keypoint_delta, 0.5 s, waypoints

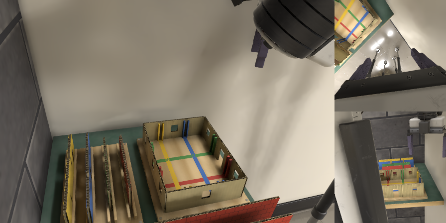R 267 240 676, 0 100 0, 20 0 98, 110. Base. Camera 521, 3 55 84, 100 -6 0

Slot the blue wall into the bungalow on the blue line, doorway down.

B529542500
